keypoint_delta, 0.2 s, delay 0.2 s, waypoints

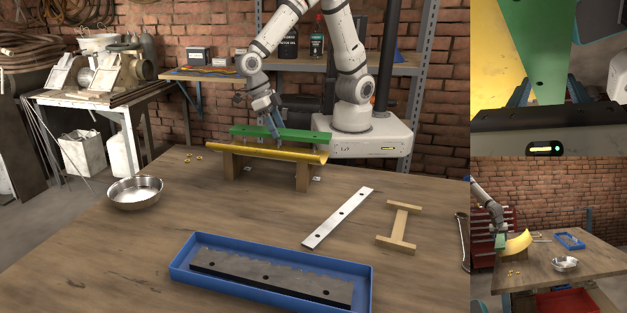R 119 414 1060, 39 91 -15, 37 0 93, 60. Base. Camera 529, -2 43 90, 100 4 0

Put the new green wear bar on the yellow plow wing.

R500510500506500515494501485 B500500500
